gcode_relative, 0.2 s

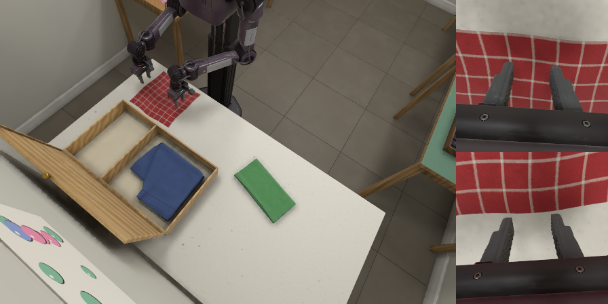R 373 -184 61, 0 0 -100, 100 0 0, 42. L 369 62 61, 0 0 -100, 100 0 0, 40. Base. Camera 937 681 1208, -39 -19 -90, -59 80 9

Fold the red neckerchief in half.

T1 G91 G1 X0.2 Y6.0 Z-15.5 A0.0 B0.1 C0.3 S42.1
T2 G91 G1 X-0.4 Y5.8 Z-16.7 A0.0 B0.1 C0.5 S40.0
